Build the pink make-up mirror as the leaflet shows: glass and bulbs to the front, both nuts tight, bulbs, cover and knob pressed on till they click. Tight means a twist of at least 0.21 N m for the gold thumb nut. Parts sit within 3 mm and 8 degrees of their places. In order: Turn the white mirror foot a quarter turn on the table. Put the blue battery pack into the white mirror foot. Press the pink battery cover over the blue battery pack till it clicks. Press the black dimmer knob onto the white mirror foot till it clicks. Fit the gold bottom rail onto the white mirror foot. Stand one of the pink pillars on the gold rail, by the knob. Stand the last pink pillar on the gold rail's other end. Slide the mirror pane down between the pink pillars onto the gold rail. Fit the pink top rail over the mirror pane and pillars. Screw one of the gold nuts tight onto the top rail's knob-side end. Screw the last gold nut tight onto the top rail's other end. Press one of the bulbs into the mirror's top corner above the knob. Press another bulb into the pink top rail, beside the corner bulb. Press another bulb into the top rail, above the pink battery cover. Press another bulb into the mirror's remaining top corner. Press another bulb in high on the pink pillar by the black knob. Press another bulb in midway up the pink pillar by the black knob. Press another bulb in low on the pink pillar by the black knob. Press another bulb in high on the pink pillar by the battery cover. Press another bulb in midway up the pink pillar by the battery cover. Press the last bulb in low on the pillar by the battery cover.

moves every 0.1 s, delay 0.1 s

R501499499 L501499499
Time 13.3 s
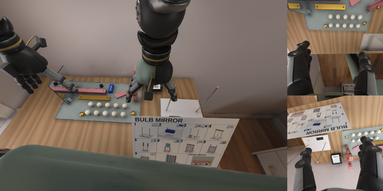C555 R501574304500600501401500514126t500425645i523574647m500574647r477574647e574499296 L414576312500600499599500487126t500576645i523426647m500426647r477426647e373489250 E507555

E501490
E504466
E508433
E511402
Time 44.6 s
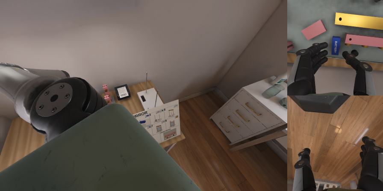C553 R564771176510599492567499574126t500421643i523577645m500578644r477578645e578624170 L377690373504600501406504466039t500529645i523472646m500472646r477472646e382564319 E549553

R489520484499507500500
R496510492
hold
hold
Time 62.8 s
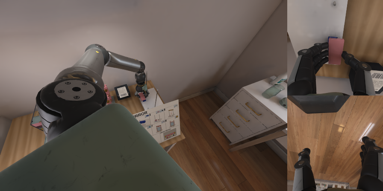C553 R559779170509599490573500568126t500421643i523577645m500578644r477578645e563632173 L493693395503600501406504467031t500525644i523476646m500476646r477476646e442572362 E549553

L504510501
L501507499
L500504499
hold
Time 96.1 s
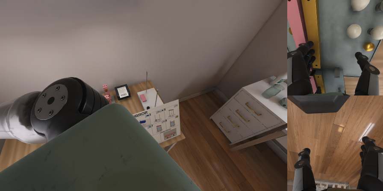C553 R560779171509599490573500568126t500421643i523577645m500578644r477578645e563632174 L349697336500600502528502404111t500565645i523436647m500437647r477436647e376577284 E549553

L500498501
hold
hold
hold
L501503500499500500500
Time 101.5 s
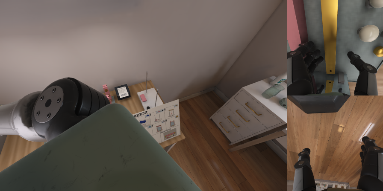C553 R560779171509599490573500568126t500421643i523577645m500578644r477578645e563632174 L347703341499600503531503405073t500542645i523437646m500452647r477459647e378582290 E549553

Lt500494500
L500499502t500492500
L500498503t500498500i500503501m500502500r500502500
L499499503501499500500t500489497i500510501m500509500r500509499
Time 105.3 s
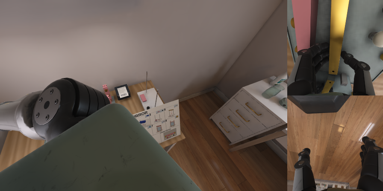C553 R560779171509599490573500568126t500421643i523577645m500578644r477578645e563632174 L345703346498600504542504409029t500524645i523477647m500477646r477477646e380585295 E549553

Lt500477490i500507496m500513496r500513496
Lt500471485i500512495m500517494r500517494
Lt500473487i500511497m500517494r500516495
Li500512497m500518494r500517495
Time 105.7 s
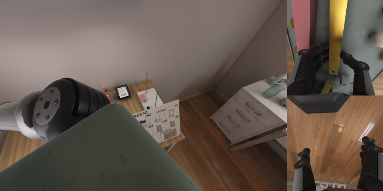C553 R560779171509599490573500568126t500421643i523577645m500578644r477578645e563632174 L345703345498600504542504409024t500520644i523478645m500478646r477479646e380585295 E549553

hold
hold
hold
L501485500
L501472500
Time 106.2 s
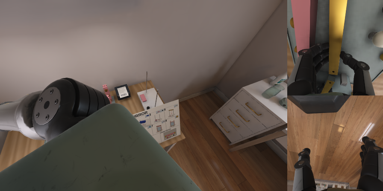C553 R560779171509599490573500568126t500421643i523577645m500578644r477578645e563632174 L345703345498600504542504409024t500520644i523478646m500478646r477479646e380585295 E549553

L501469499
L501473499
L501484500
L500494500
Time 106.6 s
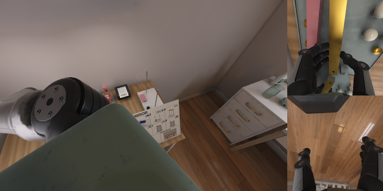C553 R560779171509599490573500568126t500421643i523577645m500578644r477578645e563632174 L345692346498600504542504409024t500520644i523478646m500478646r477479646e376577290 E549553

hold
hold
L507491496
L514481492
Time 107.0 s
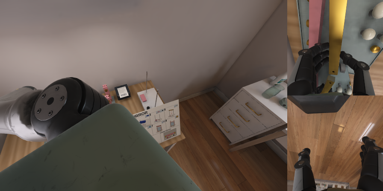C553 R560779171509599490573500568126t500421643i523577645m500578644r477578645e563632173 L345690345498600504542504409024t500520644i523478646m500478646r477479646e376575288 E549553

L521471487
L526463485e493469471
L529459484e493452477
L531458484e494436488
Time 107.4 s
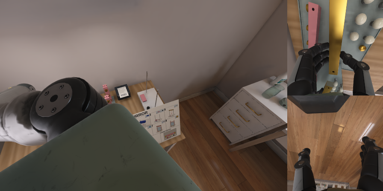C553 R560779171509599490573500568126t500421643i523577645m500578644r477578645e563632174 L353679341497600504542504409024t500520644i523478646m500479646r477479646e373567278 E549553

L531460485500500499500e498431497
Re501500500 L528466486e503438504
L521473489e506450507
L514482493e506467506
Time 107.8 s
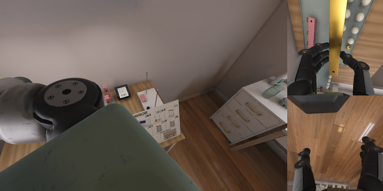C553 R559779171509599490573500568126t500421643i523577645m500578644r477578645e563632174 L365663334497600504542504410024t500520644i523478646m500479646r477479646e372540276 E549553

L507490496e503484502
hold
L500500500
hold
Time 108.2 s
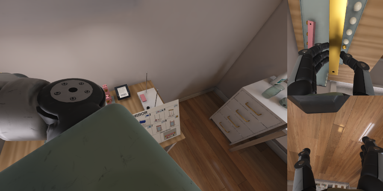C553 R560779171509599490573500568126t500421643i523577645m500578644r477578645e563632174 L369658331498600504543504410024t500520644i523478646m500479646r477479646e374531278 E549553

B499499500
B495492498
B489479494
B482466491
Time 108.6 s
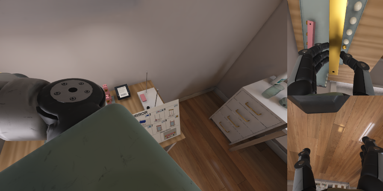C553 R560778170509599490573500568126t500421643i523577645m500578644r477578645e564631172 L369658331498600503543504410024t500520644i523478646m500479646r477479646e374531276 E549553

B477459490
Lt500475489i500512496m500519493r500517494 B478460491
B483469493
B491483496
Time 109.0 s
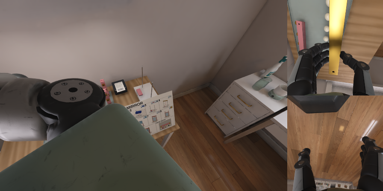C553 R560779171509599490573500568126t500421643i523577645m500578644r477578645e563632175 L369657331498600504543504410024t500520644i523478646m500479646r477479646e374531278 E549553

hold
hold
hold
hold
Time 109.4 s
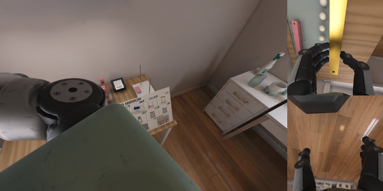C553 R560779171509599490573500568126t500421643i523577645m500578644r477578645e564631174 L369658332498600503542504410024t500520644i523478645m500479646r477479646e374532278 E549553

hold
hold
hold
hold
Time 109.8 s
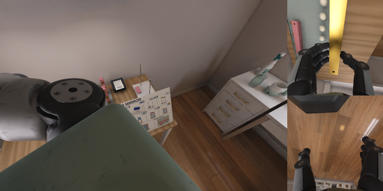C553 R560779171509599490573500568126t500421643i523577645m500578644r477578645e563632174 L369658332498600504543504410024t500520644i523478645m500479646r477479646e374531278 E549553

hold
L502499502500501500500
L507495510500504500500e502490516
L514491521500508500500e505481532
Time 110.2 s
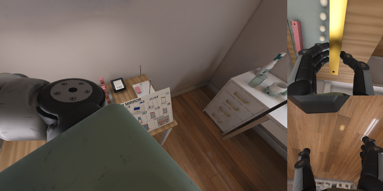C553 R560779171509599490573500568126t500421643i523577645m500578644r477578645e564632173 L369658332498600503542504409024t500520644i523478645m500479646r477479646e374531278 E549553

L522488534500514500500e506484537
L528487545500519500500
L532486551500522500500
L534486552501525500500
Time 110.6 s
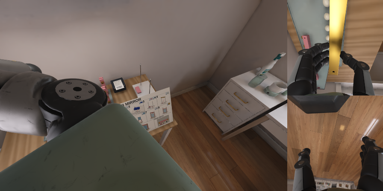C553 R560779171509599490573500568126t500421643i523577645m500578644r477578645e563632174 L379653348499600504519504402024t500520644i523478645m500479646r477479646e377525297 E549553

L536486551501528500500
L537487550500530501500
L538488550500532500500
L539489551501534500500e514510538
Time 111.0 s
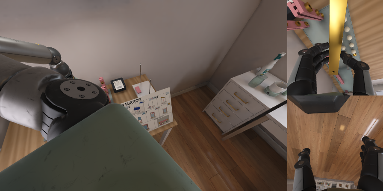C553 R560779171509599490573500568126t500421643i523577645m500578644r477578645e563632174 L393648368500600504482504402024t500520644i523478645m500479646r477479646e381525311 E549553

L539491548501536500500e515512536
L539492543501538500500e518514537
L538493538500539500500
L536493535501538500500
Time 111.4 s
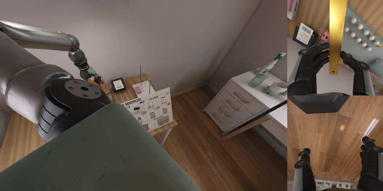C553 R560779170509599490573500568126t500421643i523577645m500578644r477578645e563631173 L410645389503600504433505426024t500520644i523478645m500479646r477479646e389530327 E549553

L534494531501538500500
L533495528501538500500
L532496524500538500500
L532496521500538501500
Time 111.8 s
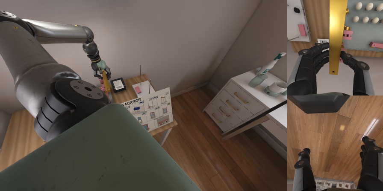C553 R559779170509599490573500568126t500421643i523577645m500578644r477578645e563631173 L425642403506600502404506474024t500520644i523478645m500479646r477479646e397537339 E549553

L531496519501538501500
L528496516501537500500
L521497510500528500500
L513498504500517500500
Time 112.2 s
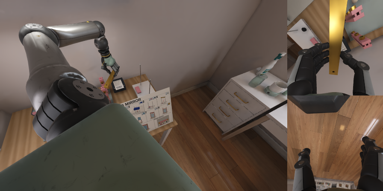C553 R559779170509599490573500568126t500421643i523577645m500578644r477578645e563631173 L439641412506600499405506531024t500520644i523478645m500479646r477479646e406549348 E549553

L509497502500512500500
L508497502500511500500
L509498502500511500500e508506506
L509498502500512500500e508501506
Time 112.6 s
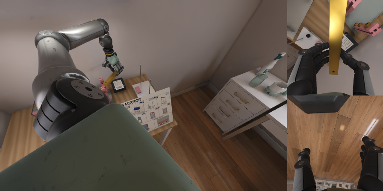C553 R559779170509599490573500568126t500421643i523577645m500578644r477578645e563631173 L444641414506600497415507553024t500520644i523478645m500479646r477479646e411555352 E549553

L510497503500513500500e510499508
L511497502500514501500e511498507
L511497503500515500500e512497508
L512497503500517500500e513496508
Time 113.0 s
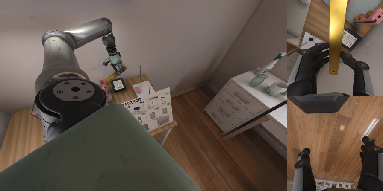C553 R559779170509599490573500568126t500421643i523577645m500578644r477578645e563631173 L448641416505600496426507567024t500520644i523478645m500479646r477479646e415554354 E549553

L512496503501517500500e512497507
L518495503500524500500e518496510
L523495503500533500500e524494512
Re501500500 L528494504500538500500e527492512
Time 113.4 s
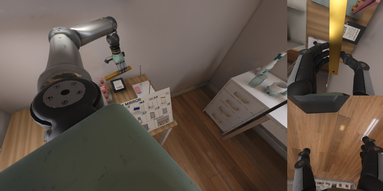C553 R560779170509599490573500568126t500421643i523577645m500578644r477578645e563632173 L454640417504600494449507586024t500520644i523478645m500479646r477479646e421553358 E549553

L528494502500538501500e528492511
L527492501500538501500e526489510
L526492498500538500500e524484507
L525491497500538500500e523484506
